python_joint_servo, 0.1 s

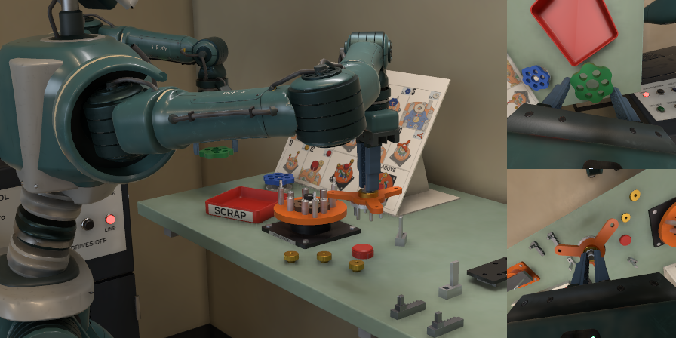R joints 101 51 -91 107 -82 94 -125, 442 -223 174, 1 0 -100, -1 100 0, 11. L joints 122 75 -124 121 -84 83 -60, 369 332 120, 0 -1 -100, -97 22 -1, 74. Torso joints 391. Base. Camera -191 -1375 554, 34 90 -26, 93 -36 -4
right.servo_j([1.754, 0.898, -1.591, 1.863, -1.432, 1.648, -2.180])
right.gripper.move(0.011)
left.servo_j([2.129, 1.309, -2.156, 2.111, -1.469, 1.455, -1.042])
left.gripper.move(0.074)
torso.move(0.391)
base.move(0.000, 0.000, 0.000)

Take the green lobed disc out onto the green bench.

right.servo_j([1.756, 0.897, -1.591, 1.863, -1.431, 1.650, -2.179])
right.gripper.move(0.000)
left.servo_j([2.071, 1.417, -2.191, 2.100, -1.569, 1.423, -1.138])
left.gripper.move(0.065)
